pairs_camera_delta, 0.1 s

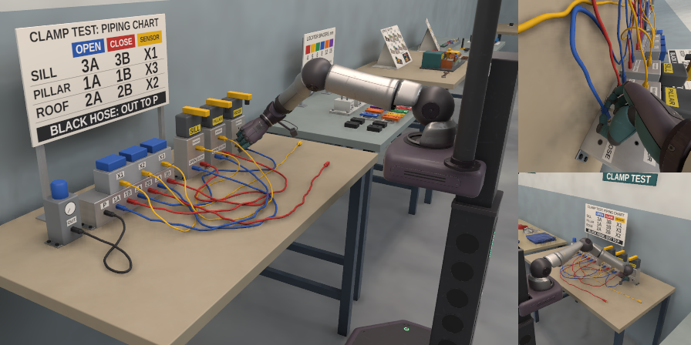R -67 -87 1976, -58 53 62, -47 41 -78, 3, tips 18 33 107, 18 58 108, 6 46 62, -10 43 56, -22 42 51. Base. Camera 671, 2 -93 -37

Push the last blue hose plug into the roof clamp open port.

position x=-5 y=-1 z=+2 rotation rx=+0.0 ry=+0.0 rz=+0.1 grip=-3 thumb thumb_x=+1 thumb_y=+9 thumb_z=-5 index index_x=+1 index_y=-8 index_z=-4 middle middle_x=+0 middle_y=+0 middle_z=+0 ring ring_x=+0 ring_y=+0 ring_z=+0 little little_x=+0 little_y=+0 little_z=+0 | base forward=+0 left=+0 turn_left=+0.0
